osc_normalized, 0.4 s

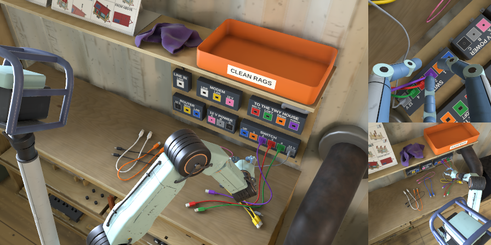R 585 -159 137, 82 32 -48, 38 32 87, 29, tips 0 -23 146, 19 11 147, -19 11 146. Base. Camera -358 -457 1298, 61 37 -70, 52 -86 0

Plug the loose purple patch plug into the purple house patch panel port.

[-0.148, 0.028, -0.053, 0.149, 0.469, 0.340, 0.59, 0.000, 0.000, 0.000, 0.000, 0.000, 0.000, 0.000, 0.000, 0.000, 0.000, 0.000, 0.000]
